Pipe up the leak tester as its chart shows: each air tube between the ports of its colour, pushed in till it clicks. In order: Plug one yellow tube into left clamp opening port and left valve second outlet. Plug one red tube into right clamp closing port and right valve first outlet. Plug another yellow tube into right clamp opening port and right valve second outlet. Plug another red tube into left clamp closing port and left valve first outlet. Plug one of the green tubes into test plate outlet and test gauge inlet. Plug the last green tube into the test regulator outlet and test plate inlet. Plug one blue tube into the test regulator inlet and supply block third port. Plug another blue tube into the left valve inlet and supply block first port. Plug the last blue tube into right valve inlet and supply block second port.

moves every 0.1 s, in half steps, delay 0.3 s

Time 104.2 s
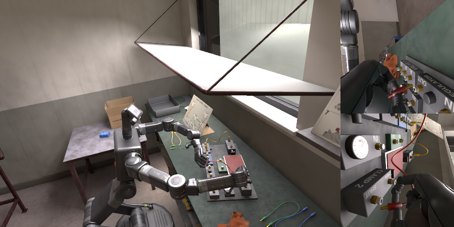C525 R586729483570568521471500596001t515534607i524555609m506545563r490544556l478542551e485697450 L533729521564568464549500587001t518465606i519444608m507455562r490457555l478458550e472699622

hold
hold
hold
hold
hold
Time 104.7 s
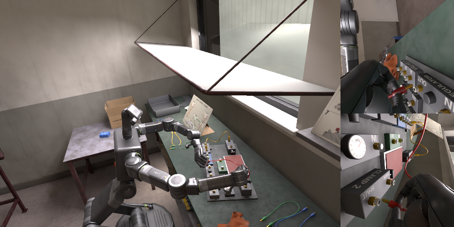C525 R586729485570568521471500596001t518535607i518556609m506545563r490544556l478542551e486697451 L533729521564568464549500587001t518465606i519444608m507455562r490457555l478458550e472699622

hold
hold
R499496496
R501494492
R499496492
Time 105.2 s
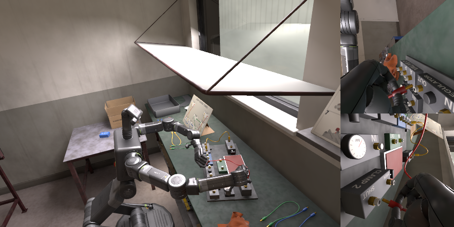C525 R586729484570568521471500596001t518535607i518556609m506545563r490544556l478542551e486697451 L533729521564568464549500587001t518465606i519444608m507455562r490457555l478458550e472699622

hold
hold
hold
R499500504
R503504506
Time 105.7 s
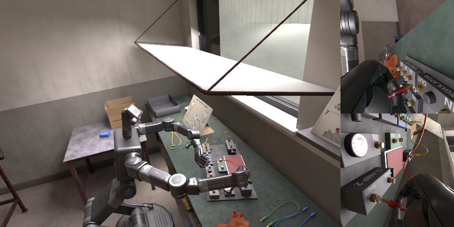C525 R586729483570568521471500596001t518535607i518556609m506545563r490544556l478542551e486697451 L533729521564568464549500587001t518465606i519444608m507455562r490457555l478458550e472699622

R501508506
R499506504
R492506499t502513493i502489494
R487504496t503515491i503486492
R483504494t503517489i503484490
R483498496t503519488i504483489
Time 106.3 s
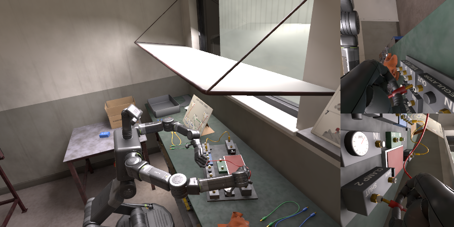C525 R587730484570568522471500596001t517535606i518556609m506545563r490544556l478542551e487697452 L533729522564568464549500587001t518465606i519444608m507455562r490457555l478458550e472699622

R483502496t503521486i504481486
R483504494t503523486i505478483
hold
hold
Rt505523485
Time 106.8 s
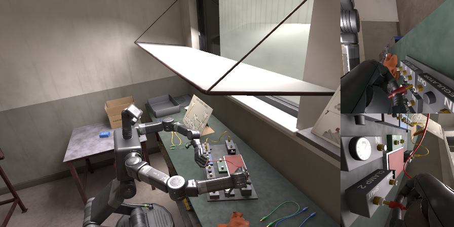C525 R584730483570568522471500596001t516535606i518556609m506545563r490544556l478542551e484698448 L533729522564568464549500587001t518465606i519444608m507455562r490457555l478458550e472699622

hold
hold
Lt499491496i502510494
hold
R491500493
R491500491
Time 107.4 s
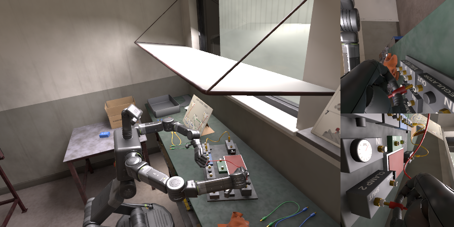C525 R584730482570568522471500596001t516535607i518556610m506545563r490544556l478542551e483698448 L533729522564568464549500587001t518465606i519444608m507455562r490457555l478458550e472699622

R491506491
R493516493e500500500
R491526491
R493530491
R493532491
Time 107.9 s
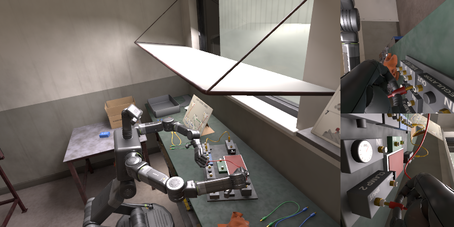C525 R583731482570568522471499596001t516536607i518557610m506545563r490544556l478542551e483698447 L533729522564568464549500587001t517466606i519444608m507455562r490457555l478458550e472699622

R495534491i506476482
R497532492
R499524494
hold
hold
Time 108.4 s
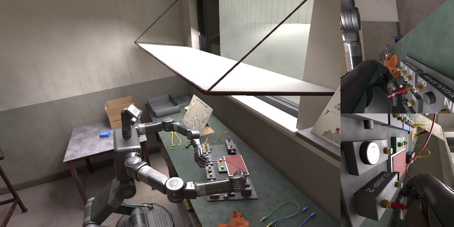C525 R583734482570567523471499596000t514536606i518557610m506545563r490544556l478542551e482699447 L533729522564568464549500587001t517466606i519444608m507455562r490457555l478458550e472699622

R499520494
R498512498
R496500501
R496496503
R496492503
hold
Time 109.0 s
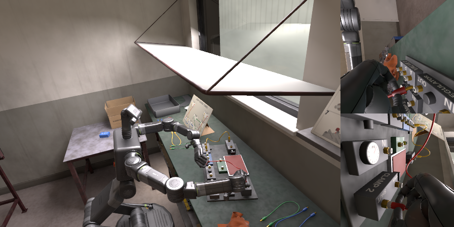C525 R583734482570568522471499596001t514536606i518557610m506545563r490544556l478542551e483699447 L533729521563568464549500587001t517466606i519444608m507455562r490457555l478458550e472700622

R496496501r500499500 Lt502491495i502509494
Rt504516491i504483487m500499502r500498502l500499501
Rt503503498i501498494m500498507r500499503l501498506
Rt502493501i499509497m500500508r500497507l501498505
Rt502491501i499510498m500500509r500498508
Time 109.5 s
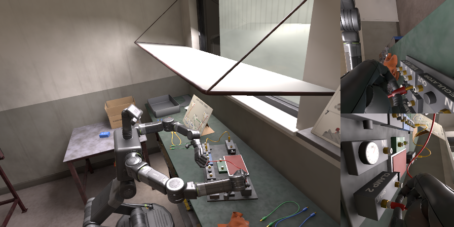C525 R583734482570568522471500596000t515536606i518557610m506545563r490542556l478541551e482699447 L533729521564568464549500587001t518466606i519444608m507455562r490457555l478458550e472699622

Rt501490502i499510500r500499507l500500502
Rt500496499i499503500r500501506l500500502
Rt500499499
Rl500500502
hold
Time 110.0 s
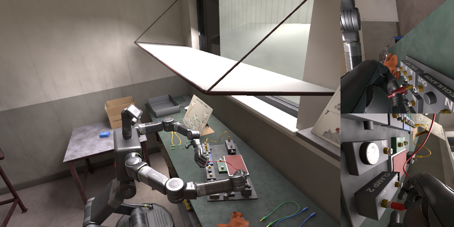C525 R583734481570568521471500596015t517526607i517568607m506544574r490540566l478539557e482699447 L533729521564568464549500587001t518466606i519444607m507455562r490457555l478458550e472699622

hold
R488490498l501500501 L501486510
R476480489r501500500 L509472519
R461466477r500500499 L516454532500494500500e497468510
R449456468 L523444539502488500500e495454511
R436444458501502504500r500500498 L531436552502480500500e492450517
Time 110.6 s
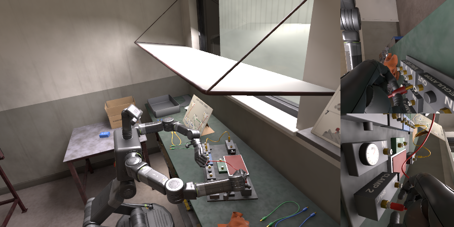C525 R581732481570568522471500596014t517526606i517567607m506544574r490541568l479539560e480698445 L534727523564568464549500587001t518466606i519444607m507455562r490457555l478458550e472698623

R429436453502504512500r500500499 L536438558500476500500e490456519
R432436456506510528500 L534444556500476500500
R443442467505516542500 L528454547500482500500
R456450484504520548500 L521464536500488500500
R464458503502522546500 L513474524
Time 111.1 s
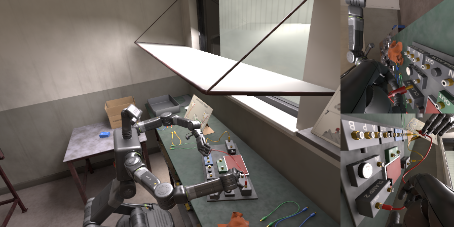C525 R566720470565573520474496597014t517526606i517567607m507544574r490540566l479539560e469694435 L542713535568568475535500594001t518466606i519444607m507455562r490457555l478458550e470687628

R470464518502526544500 L506484513500496498500
R473468528499528542500
R476470531499528538500 L496496501
R476472533497530537500
R474472534496532535500
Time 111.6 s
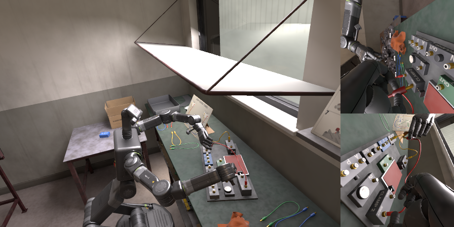C525 R557711470536593512497488599014t517526606i517567607m507544574r490540566l479539560e470690437 L546708541570568479529500596001t518466606i519444607m507455562r490457555l478458550e469684630

R474472536496532533500
R476472531498530529500
R476474529497526525500
R477476527496522519500e501480506
R479478525498516514500
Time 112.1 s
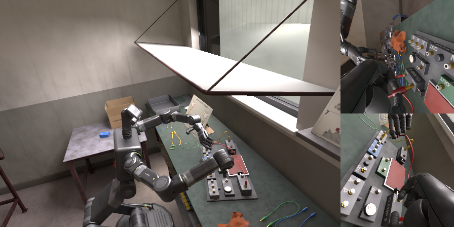C525 R550705478510599504526494596014t517526606i517567607m507544574r490540566l479539560e472685439 L546708541570568479529499596001t518466606i519444607m507455562r490457555l478458550e469684630

R482482520499512510500
R488488514499508506500 L496496503498500500500
R493492507
hold
R496496503500500500500
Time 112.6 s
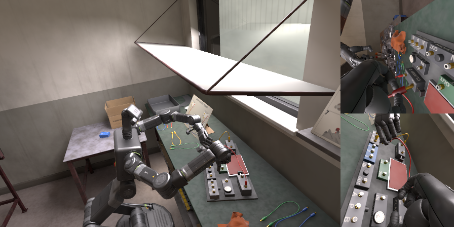C525 R546701483498600502539499592014t517526606i517567607m507544574r490540566l479539560e472682439 L546708541570568479529500596001t518466606i519444607m507455562r490457555l478458550e469684630

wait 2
B500500496
B500501483
B499501465
B498502448
B498502438
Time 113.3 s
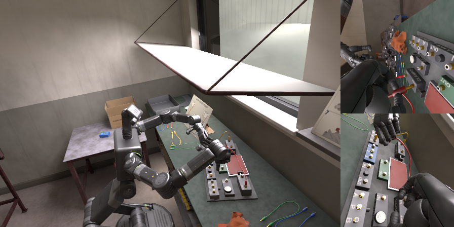C525 R544700481497600501542500591014t517526606i517567607m506544574r490540566l479539560e470682438 L545708538570568477531500595001t518466606i519444607m507455562r490457555l478458550e471685629

B498502435
B499502439
B499502449
R500498504 B499501464
B499500484
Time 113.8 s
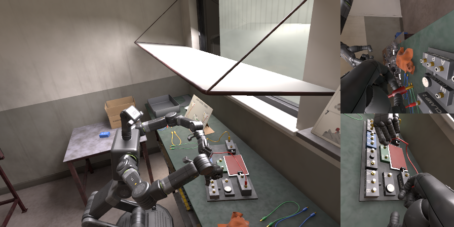C525 R525700451498600502560500580014t517526606i517567607m506544574r490540566l479539560e443682425 L538707507563568463550500587001t518466606i519444607m507455562r490457555l478458550e484685611

hold
hold
hold
hold
hold
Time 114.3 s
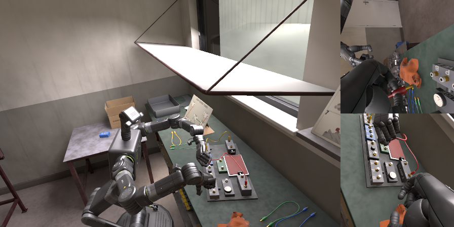C525 R518700443498600502565500576014t517526606i517567607m506544574r490540566l479539560e435682422 L535708498561568459556500583001t518466606i519444607m507455562r490457555l478458550e487685605

L501508502
L506520504500498500500
L513536505500496500500
L518546505500496500500
L522558505
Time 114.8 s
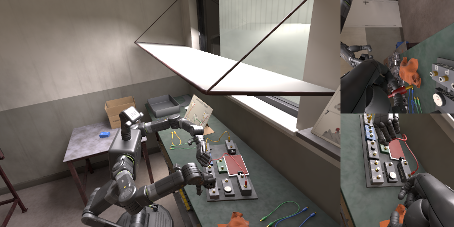C525 R518700443498600502565500576014t517526606i517567607m507544574r490540566l479539560e435682422 L535710498561568459555500583001t518466606i519444607m507455562r490457555l478458550e488686605

L520562506500498500500
L515558504e502530495
L506548504
L501534502
L497524503
